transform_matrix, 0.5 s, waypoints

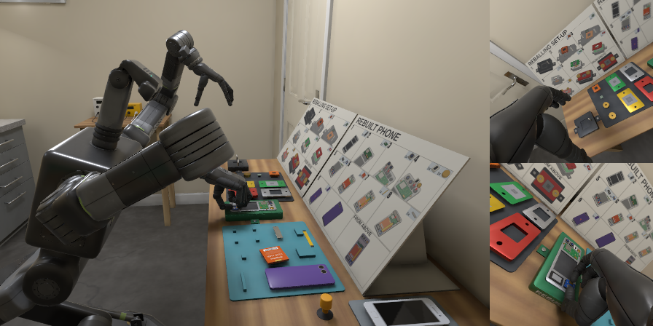R 462 -55 21, 13 -8 -99, 99 -6 13, 3, tips 18 33 106, 18 58 109, 7 45 64, -10 42 57, -22 41 52. L 419 291 271, 0 0 -100, -100 0 0, 96, tips 15 12 123, 21 -106 124, 4 -106 125, -13 -107 122, -28 -104 102. Base. Camera 387 -841 419, 12 94 -31, 99 -13 0
right matrix: 0.068 0.990 0.126 0.462 0.995 -0.059 -0.079 -0.055 -0.070 0.130 -0.989 0.021; gripper: 0.003; thumb: 0.018 0.033 0.106; index: 0.018 0.058 0.109; middle: 0.007 0.045 0.064; ring: -0.010 0.042 0.057; little: -0.022 0.041 0.052
left matrix: -0.001 -1.000 -0.003 0.419 -1.000 0.001 -0.001 0.291 0.001 0.003 -1.000 0.271; gripper: 0.096; thumb: 0.015 0.012 0.123; index: 0.021 -0.106 0.124; middle: 0.004 -0.106 0.125; ring: -0.013 -0.107 0.122; little: -0.028 -0.104 0.102
base: 0.000 0.000 0.000

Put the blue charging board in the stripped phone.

right matrix: 0.057 0.997 0.055 0.460 0.998 -0.056 -0.030 -0.052 -0.027 0.056 -0.998 0.020; gripper: 0.001; thumb: 0.019 0.039 0.104; index: 0.019 0.053 0.107; middle: 0.007 0.045 0.065; little: -0.021 0.041 0.052
